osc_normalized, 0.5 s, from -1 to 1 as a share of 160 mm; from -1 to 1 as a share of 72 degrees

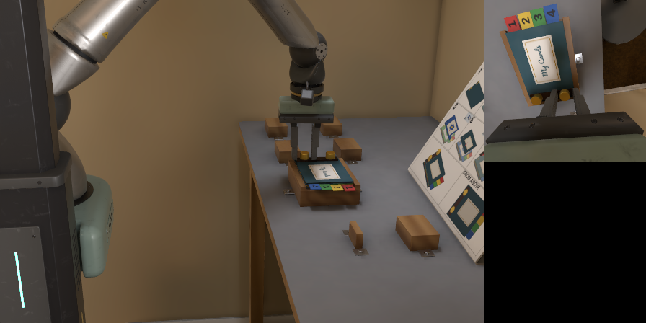R 264 -499 65, -1 1 -100, 11 99 0, 30. Base. Camera -1010 -226 535, 93 -10 -35, -11 -99 0

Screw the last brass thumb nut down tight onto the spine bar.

[-0.001, -0.002, 0.000, 0.008, -0.009, 0.822, 0.46, 0.000, 0.000, 0.000]
